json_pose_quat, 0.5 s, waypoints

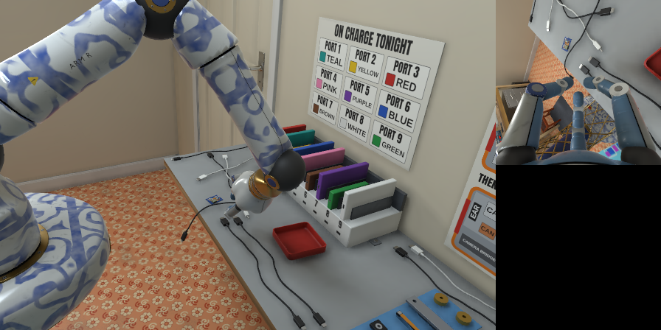R 519 79 880, 0 70 -71, 1 -71 -70, 19, tips 0 -17 147, 15 9 146, -15 9 147. Base. Camera 198 -558 1367, 42 77 -47, 89 -46 4
{"arm": {"position": [0.519, 0.079, 0.880], "rotation": [0.378, -0.926, -0.005, -0.001], "gripper": 0.019, "thumb": [0.000, -0.017, 0.147], "index": [0.015, 0.009, 0.146], "middle": [-0.015, 0.009, 0.147]}, "base": [0.000, 0.000, 0.000]}

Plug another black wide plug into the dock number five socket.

{"arm": {"position": [0.516, 0.094, 0.844], "rotation": [0.383, -0.924, 0.000, 0.000], "gripper": 0.026, "thumb": [0.000, -0.020, 0.147], "index": [0.018, 0.010, 0.147], "middle": [-0.018, 0.010, 0.147]}}
